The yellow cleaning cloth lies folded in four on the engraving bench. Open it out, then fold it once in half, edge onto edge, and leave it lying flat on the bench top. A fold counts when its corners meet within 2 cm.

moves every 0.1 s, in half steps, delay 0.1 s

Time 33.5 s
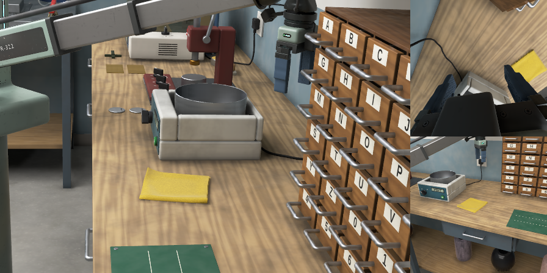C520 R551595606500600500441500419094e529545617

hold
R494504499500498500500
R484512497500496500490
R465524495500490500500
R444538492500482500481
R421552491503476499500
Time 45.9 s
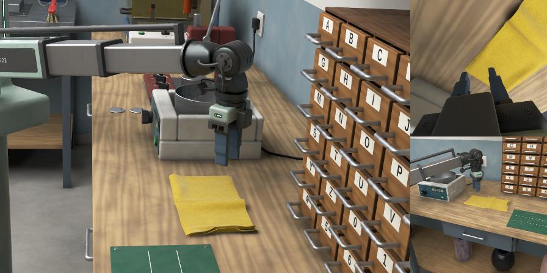C520 R518636598502600503444504417038e496582607

R500524515500504500500
R502514501
hold
hold
hold
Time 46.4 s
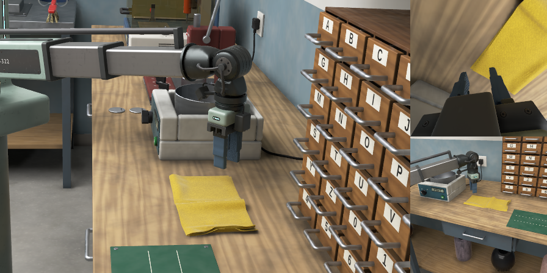C520 R518640602502600503441503420041e496586613

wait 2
R497508501
R497518501
R497530501
R499536502
R499532502
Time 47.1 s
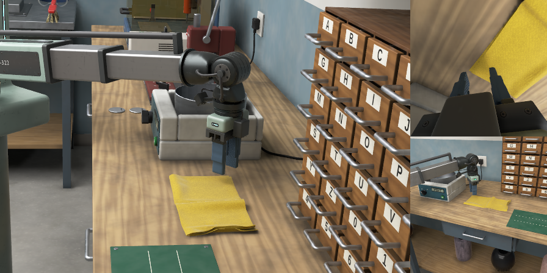C520 R518644602502600503441503420041e495589613

R500524500
R498512499
R500504500
hold
hold
hold
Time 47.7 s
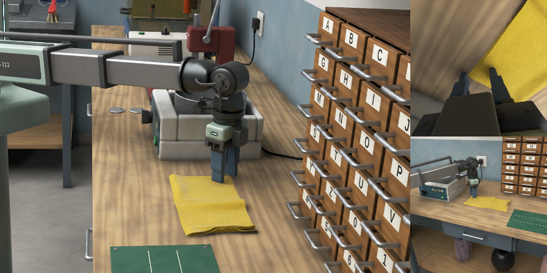C520 R517648602502600502441503420041e495593614

R500502500
hold
R500502500
R500502500500500500481
R497504497
R494502493
R493502490
R493502490
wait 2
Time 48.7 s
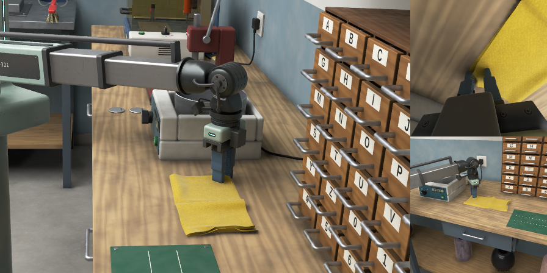C520 R516648600502600502441503420022e494594612

R500502500
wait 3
R498502499503500499490
R496502494503500497490
R493502490506500496490
R492502490509500495500
R494504493507500494500
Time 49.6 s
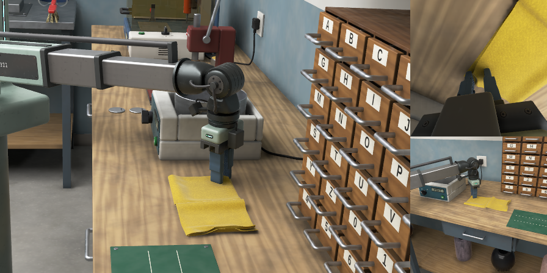C520 R515648599504600506441507420017e493594610

R497504497504500495494
R498504499503500499494
hold
R502504501500500500500
hold
